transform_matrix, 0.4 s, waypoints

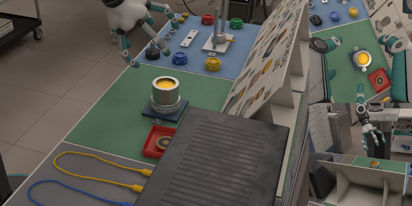R 582 93 205, 36 43 -83, 32 -89 -33, 124, tips 0 -70 146, 67 -21 147, 42 57 147, -41 57 147, -67 -22 147. Base. Camera 902 -790 664, -27 78 -57, 95 33 -1
matrix: 0.879 0.318 0.356 0.582 0.147 -0.890 0.431 0.093 0.454 -0.326 -0.829 0.205; gripper: 0.124; thumb: 0.000 -0.070 0.146; index: 0.067 -0.021 0.147; middle: 0.042 0.057 0.147; ring: -0.041 0.057 0.147; little: -0.067 -0.022 0.147
base: 0.000 0.000 0.000

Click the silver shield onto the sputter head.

matrix: 0.785 0.383 0.488 0.553 0.037 -0.814 0.579 0.088 0.619 -0.437 -0.653 0.223; gripper: 0.125; index: 0.067 -0.022 0.146
